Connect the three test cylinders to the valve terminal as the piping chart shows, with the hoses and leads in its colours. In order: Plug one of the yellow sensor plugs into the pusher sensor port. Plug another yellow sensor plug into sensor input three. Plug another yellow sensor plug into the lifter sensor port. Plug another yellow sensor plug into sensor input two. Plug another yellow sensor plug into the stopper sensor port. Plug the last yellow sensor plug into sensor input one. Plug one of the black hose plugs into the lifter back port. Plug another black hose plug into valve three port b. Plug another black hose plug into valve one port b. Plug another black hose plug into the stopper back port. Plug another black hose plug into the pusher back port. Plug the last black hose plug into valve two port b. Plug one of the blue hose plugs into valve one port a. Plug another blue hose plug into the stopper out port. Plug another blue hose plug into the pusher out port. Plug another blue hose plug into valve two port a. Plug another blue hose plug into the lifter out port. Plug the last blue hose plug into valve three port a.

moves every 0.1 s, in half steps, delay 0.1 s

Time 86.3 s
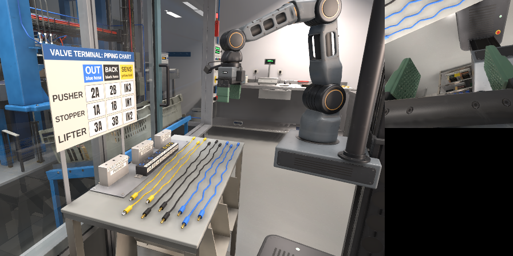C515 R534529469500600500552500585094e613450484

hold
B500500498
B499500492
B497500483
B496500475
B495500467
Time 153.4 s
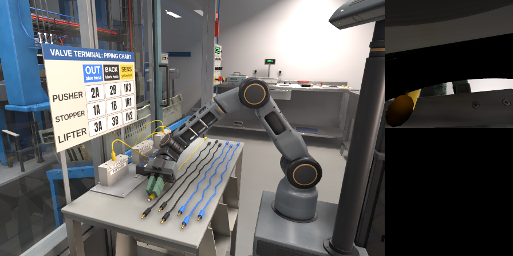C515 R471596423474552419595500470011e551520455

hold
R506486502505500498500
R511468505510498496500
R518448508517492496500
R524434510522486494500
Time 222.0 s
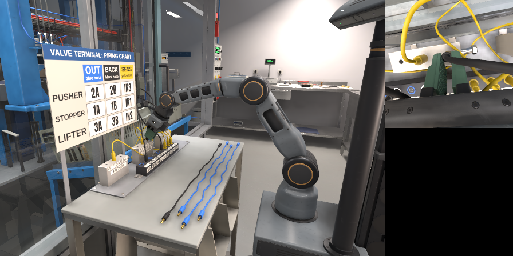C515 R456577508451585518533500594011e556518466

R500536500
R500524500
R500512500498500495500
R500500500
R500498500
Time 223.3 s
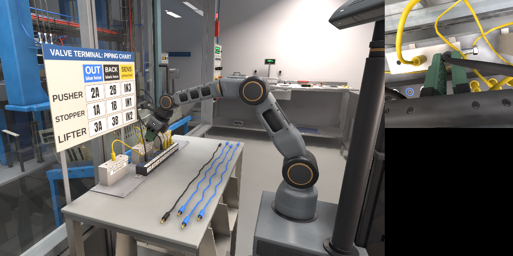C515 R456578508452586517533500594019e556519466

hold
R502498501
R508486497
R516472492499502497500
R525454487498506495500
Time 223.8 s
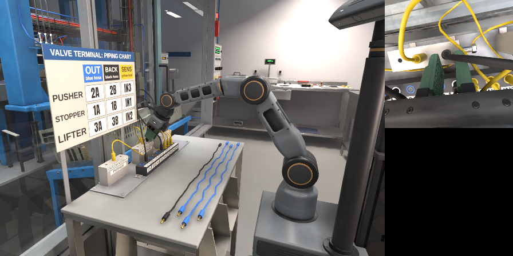C515 R457574507452586517534500594019e558517465

R534438482496508490500
R544424473492512484500
R551418465490518476500
R551420454486524472500
R549428445483530469500
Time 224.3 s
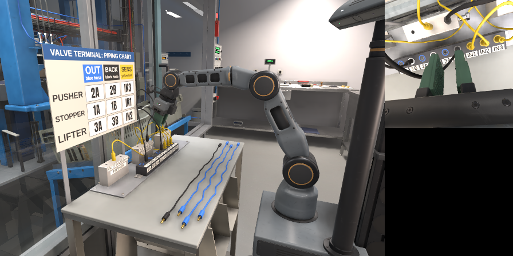C515 R469554499470594516547500588019e563514461

R544440436481532468500
R538452429479532472500
R531466424477532473500
R527478420477532473500
R523486414476534475500
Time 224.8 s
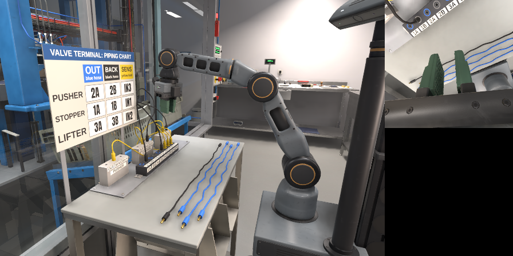C515 R479542479498600501571500570019e559515458

R521494413472534478500
R519502413472534480500
R515510411471536481500
R514516408469536485500
R515524411469536487500
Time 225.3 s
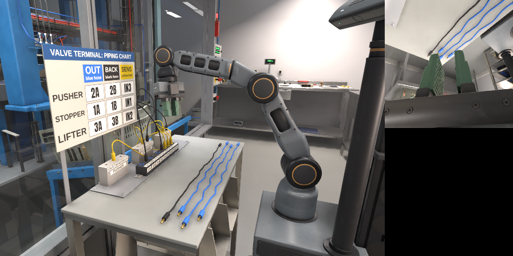C515 R484543455512596474590500543019e560514455

R515530413468536489500
R512538414467534491500
R510546418466534492500
R511554420466534494500
R511564427467536497500
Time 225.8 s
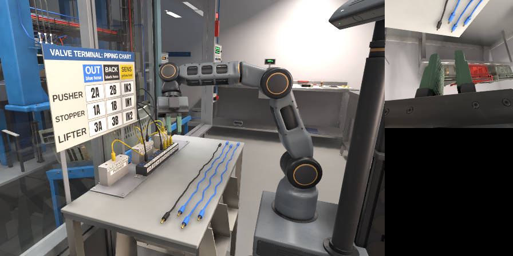C515 R488554432506582444599500512019e569510451

R509572432466536499500
R505580437465534501500
R500584444466534503500
R498578454470532505500
R495568465474528504500
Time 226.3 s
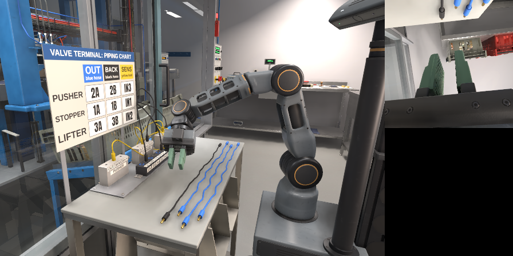C515 R490575416484561423598500480019e574508450

R495554476481522505500
R495540485487516505500
R499522493492508503500
hold
hold
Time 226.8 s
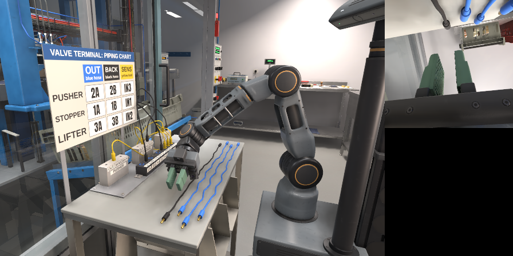C515 R489583412473552419595500469019e572509450

R500500500
R498502499
R495516491500502500500
R490532483500504500500
R488542476500504500500
R489542474
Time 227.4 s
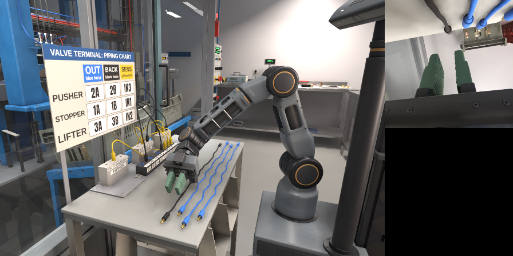C515 R487588409472552419594500467019e567511449

R490532472
R489522474
R492512473
R496506472
R497504475
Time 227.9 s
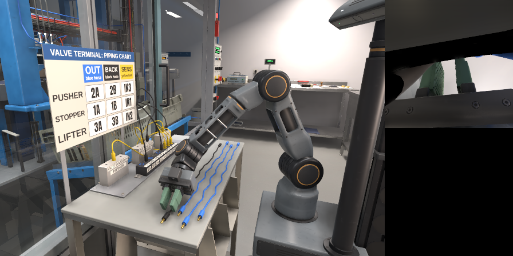C515 R485595401471552419594500466019e562513446

R496502483
R498504490
R500504496
hold
R500502500
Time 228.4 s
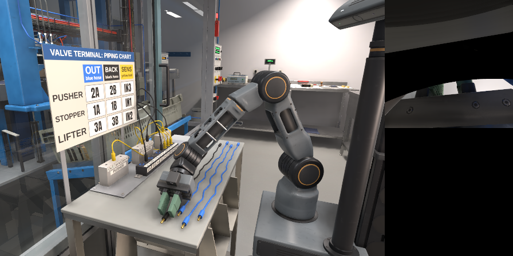C515 R484596398471552420594500466019e561514445

R500502500500500500481
hold
hold
hold
hold
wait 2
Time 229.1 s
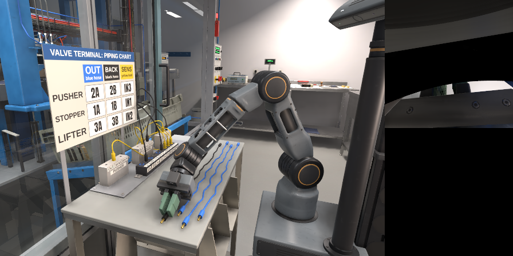C515 R484596398471552419594500466011e561514445

hold
R500486504506500496500
R502470510513496495500
R501452518519488495500
R497442529525484493500
R494436541529476493500
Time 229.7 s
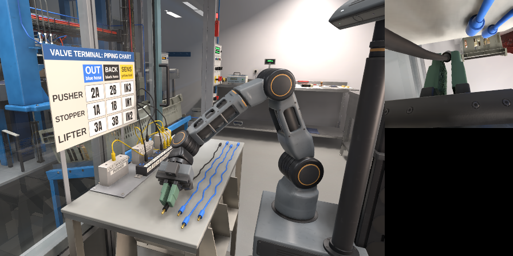C515 R484587402479563426596500473011e567511446

R491432548531470493500
R487434553533468494500
R486438555534466497500
R483442556533466499500
R481444555532466500500
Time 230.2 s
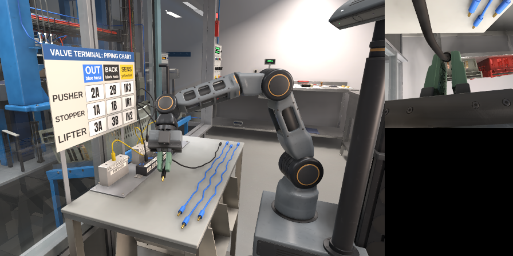C515 R481569416501584446600501503011e563513447

R480448554532464502500
R479452552531464504500
R477454551530464506500
R475456550528464510500
R473460549530464512500
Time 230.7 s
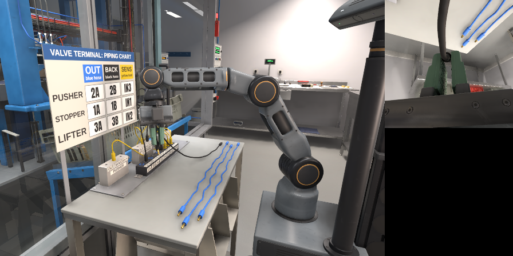C515 R474555431509596474593501536011e553518447

R471464549530464512500
R467468547529464514500
R465470548527464518500
R463474547526466520500
R459478546526466522500
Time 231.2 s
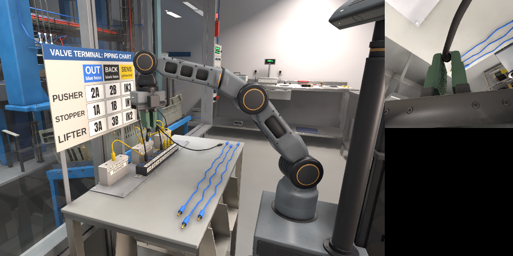C515 R465546445498600502577500564011e546523446

R456482544525466523500
R454484544524466525500
R448488541522466526500
R445496540521466528500
R437512537518466529500
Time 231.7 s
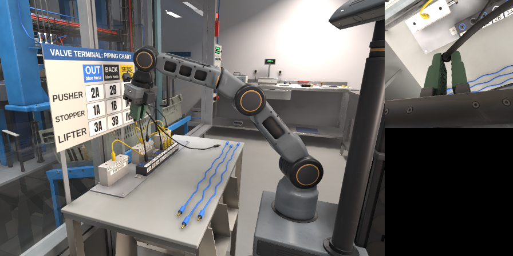C515 R452542456471594519553499585011e546523448

R435530531514466530500
R443562522510474522500
R460586512505482513500
R479590504501490507500
R493580501
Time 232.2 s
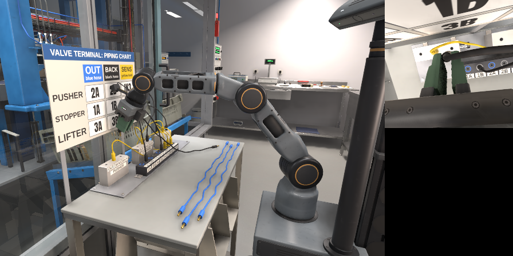C515 R439559462452586518535500594011e547522450

R498564499500498500500
R498550499
R500536500
R503524499
R503512499
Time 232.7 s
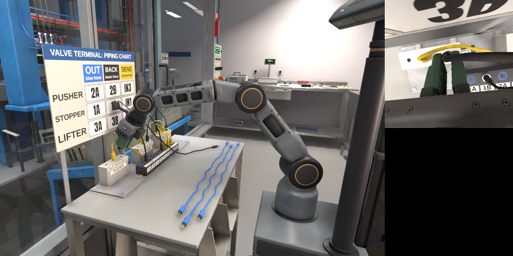C515 R439572462452586518534499594011e547522450

hold
hold
R500508500
R500514500
R500516500
R500514500
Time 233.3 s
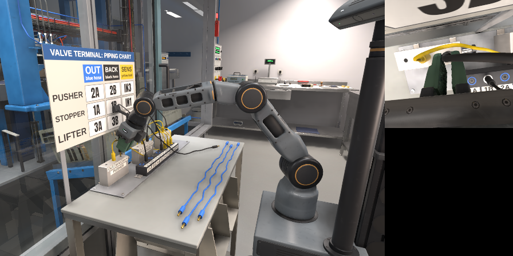C515 R439574462452586518534499594011e547522450

R500510500498498499500
hold
hold
R498516499
R498528499
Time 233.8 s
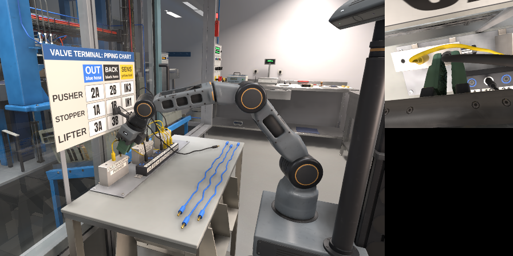C515 R439575462451586517533500594011e547523450

R498536499
R501538498
R501538498
R501526498
R500512500
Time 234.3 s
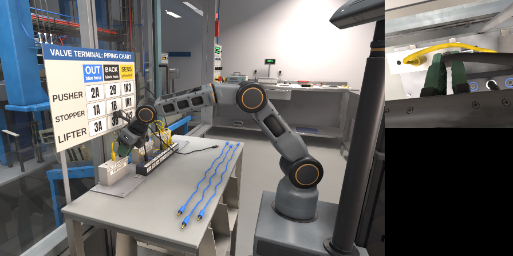C515 R439578462449584518533500594011e547522450

R500500500
R501498498
hold
R501498498
hold
R501498498500500500510
R501498498500500500508
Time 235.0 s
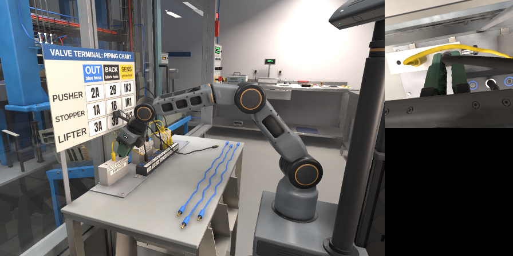C515 R439578462452586517533499594011e547523450

hold
hold
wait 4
R500498500
hold
R500498500
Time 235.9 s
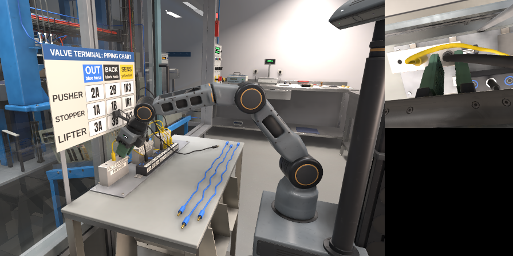C515 R439578462452586517533500594019e547523450

R507488499
R519476495498500499500
R538462492498498495500
R554452490499496493500
R571444491498496490500
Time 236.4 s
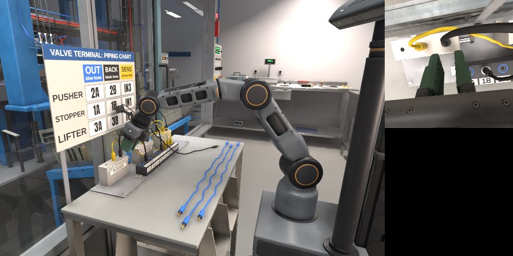C515 R447570460454587516532500595019e554518450

R584442491495494485500
R591442495494492482500
R595446496495492481500
R596450499493492480500
R598452504494490478500
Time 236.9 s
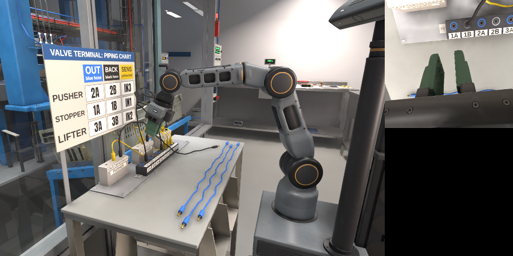C515 R471555459467594508525500597019e572509450

R600454509494488474500
R600458514494488472500
R600464524495486470500
R603468534495482465500
R598476545495480461500
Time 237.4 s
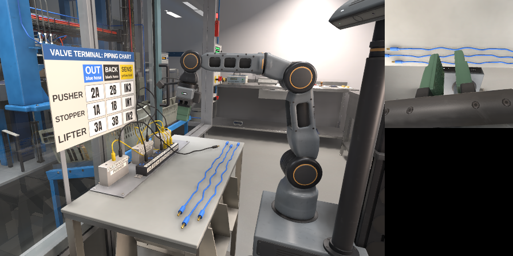C515 R499544464492600501512500599019e586506450

R594484556497480460500
R583494567500478459500
R573504576501476457500
R561518584502476458500
R550528588504476458500
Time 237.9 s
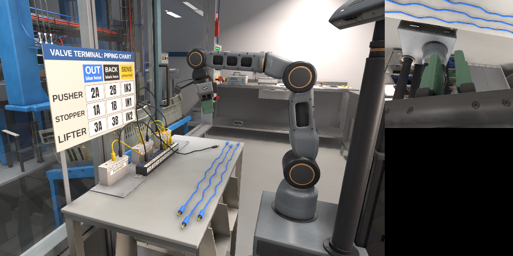C515 R520543482528596502490500599019e585506453

R536538591506476459500
R524550594508476460500
R514558592509478463500
R504562590510480465500
R493566586511482468500
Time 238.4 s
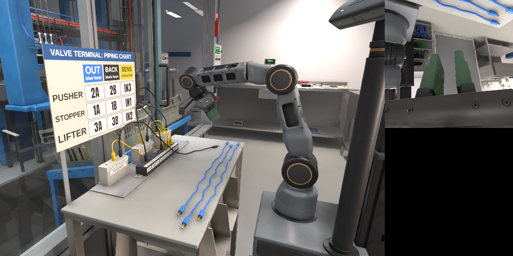C515 R526557507558580517470501595019e573510460

R487570583512482470500
R484574580512482472500
R482574575513482475500
R481568566512484477500
R481560555511486479500
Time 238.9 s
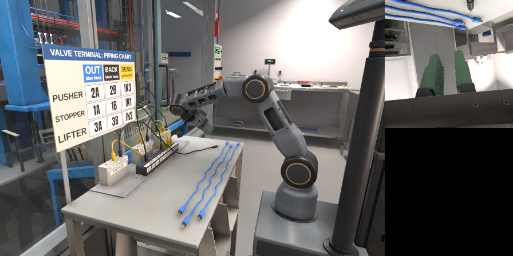C515 R522575527571561534456502590019e557519470

R486550544510488482500
R489538532507492488500
R495520517505496493500
hold
hold
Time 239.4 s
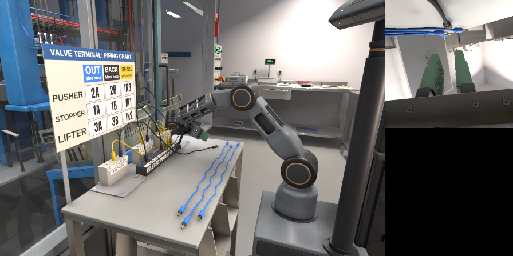C515 R520583534575551542451501587019e550526474

hold
R506516507500494500500
R516534513500490500500
R522542516499492502500
R522540516499494502500
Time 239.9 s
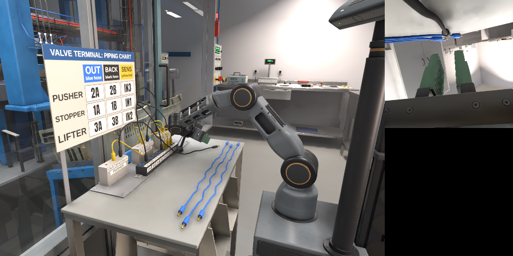C515 R523590536572552545446501584019e551525475

R524532516
R524522514
R527512513
R526506511
R523504507
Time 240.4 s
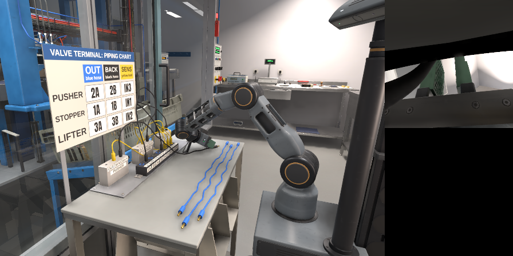C515 R530595540572552546445501583019e553524477

R517502507
R509504504
R504506502
hold
hold
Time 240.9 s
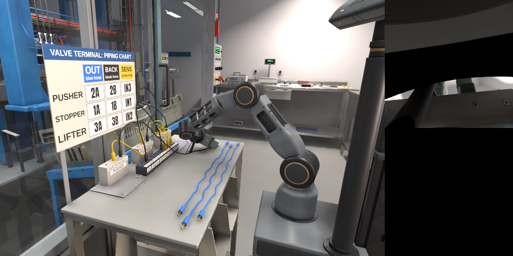C515 R532596541572552546445501583019e554524477

R500502500500500500481
hold
hold
hold
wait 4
R500492500497500507500
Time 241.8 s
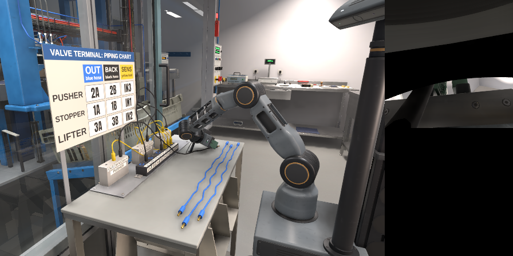C515 R532596541572552546445501583011e554524477

R500480500492500514500
R500470500487500521500
R500464500482502527500
R502458501479504535500
R504454502475504539500
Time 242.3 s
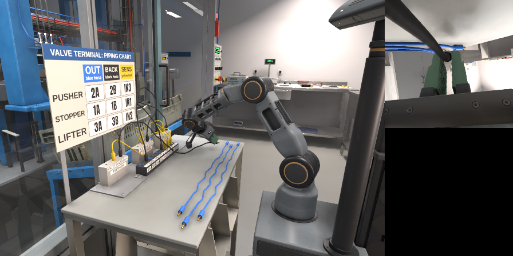C515 R532588541558572537446500584011e563517474

R504456502474504541500
R502458501476506542500
R502460501476506542500
R503460499476506542500
R503460499476506542500
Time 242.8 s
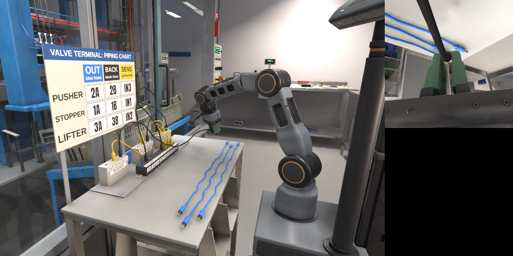C515 R533576541525596515450500587011e575512472

R501462498476506542500
R500462496478508543500
R499462493480510544500
R496462490480510544500
R493462486480510544500
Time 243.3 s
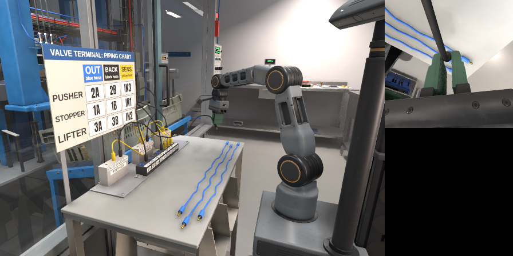C515 R532565540485599494458499591011e583509470

R487458479482512544500
R480454470482516542500
R465448455486520540500
R452446439488524534500
R442452426492526525500
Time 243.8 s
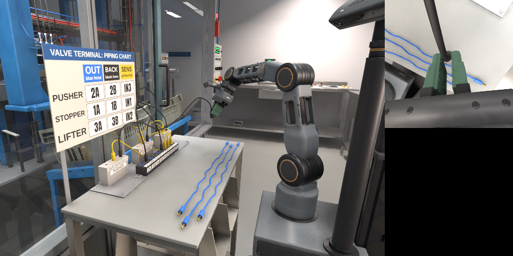C515 R525552529447584487474499597011e590506461

R435460421496526516500
R432468420500526506500
R430476419500524500500
R428484418501522498500
R428492418500522496500
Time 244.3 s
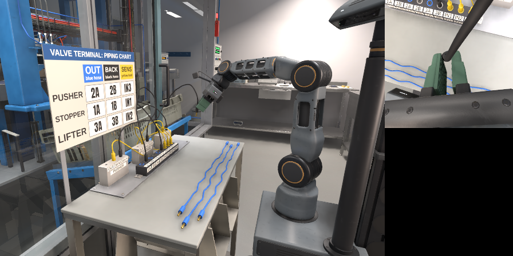C515 R506544507441581499498500600011e596505449

R427498420500522494500
R425504421500522494500
R425518425499524493500
R426536433499526493500
R435562453498524495500
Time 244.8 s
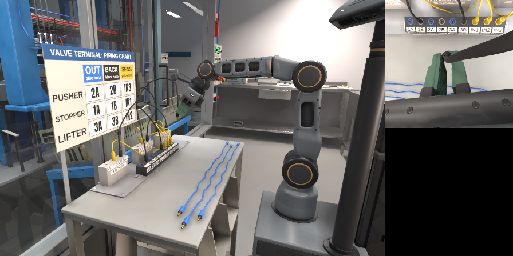C515 R486548486448585512521500598011e591505451

R448586474499520497500
R464602494499516497500
R474606504500510500500
R474592511
R466572514500502500500
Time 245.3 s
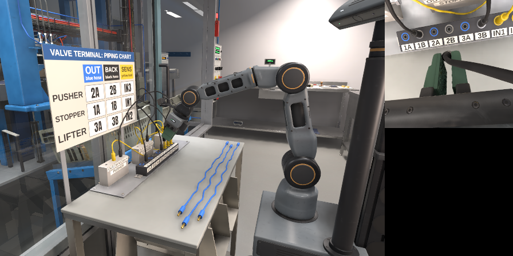C515 R475573483451585517533500594011e579507454

R463546517
R463524515
R469508511
R476504510
R489502506
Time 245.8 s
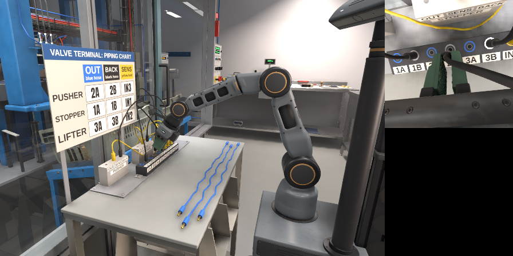C515 R466580487451586517534500594011e568511457

hold
hold
R500504500
R500512500
R500516500
R502514501
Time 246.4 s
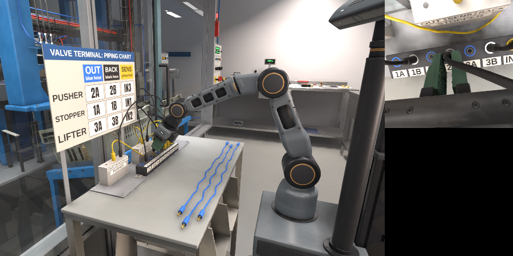C515 R466582487451585517534500594011e567511457

R500510500
R500506500501500498500
hold
hold
R500514500
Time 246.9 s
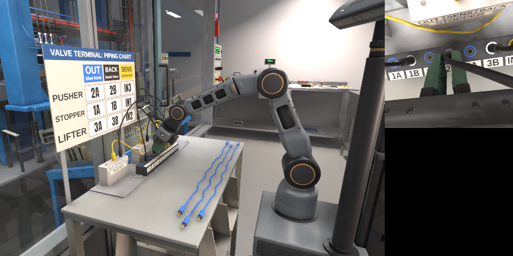C515 R466583487451585518534499594011e567511457

R500522500
R500530500
R502530501
R500530500
R500520500
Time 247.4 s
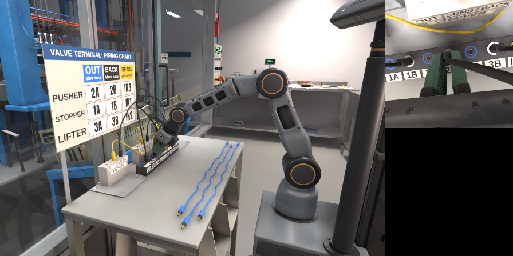C515 R466586487449584519534499594012e566512457

R500510500
R500500500
R500498500
hold
hold
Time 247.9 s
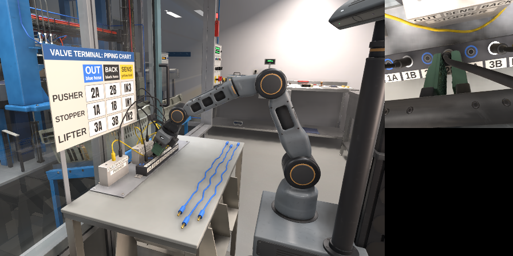C515 R466586487451586518534499594011e566512457

R500498500500500500510
R500498500500500500508
hold
hold
R505492498
R510480496
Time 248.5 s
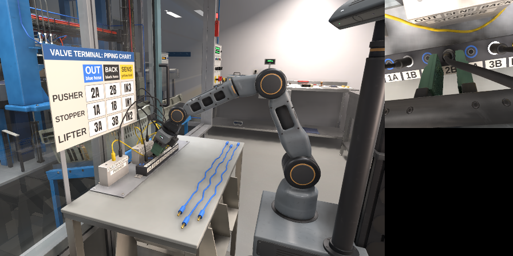C515 R466586487451586518534499594019e567511457

R519462491499502497500
R529444488497506492500
R537424483495510487500
R542412476492514482500
R545408469488520478500
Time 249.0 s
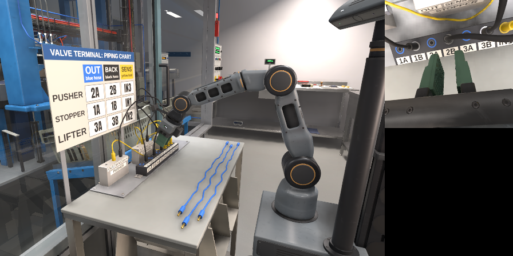C515 R474571484459589518539500592019e575508454

R546408463486524472500
R544414457484528470500
R540426450480532470500
R533442447477534471500
R528456442477534473500
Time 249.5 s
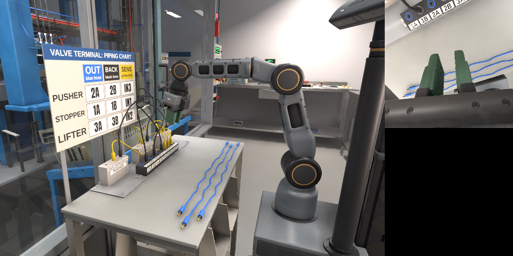C515 R485548472486599510561500579019e574509452

R523470440476534475500
R519482439473534476500
R516492440472534478500
R515500437472536480500
R513508436471536481500
